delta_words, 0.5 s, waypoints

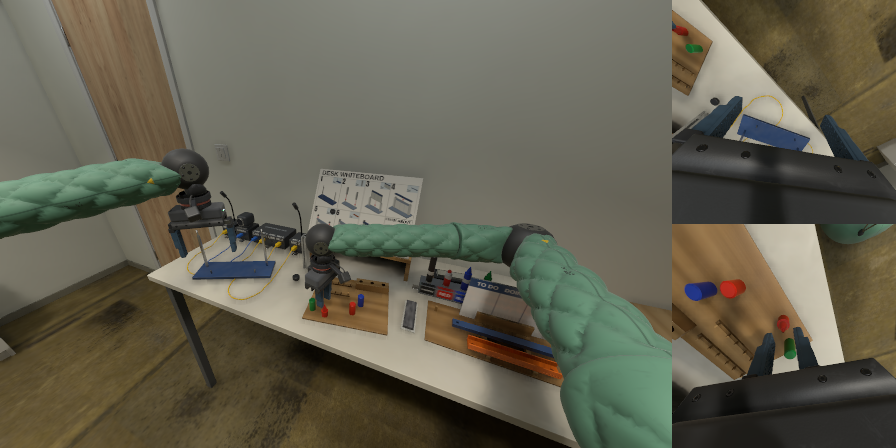R -36 505 516, 0 100 1, -54 0 -84, 27. L -332 317 500, 0 100 0, -97 0 -23, 110. Base. Camera 578, 0 44 90, 100 0 0

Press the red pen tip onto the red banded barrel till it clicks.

R right 2 down 5 tipnear 1 L right 0 B500500500
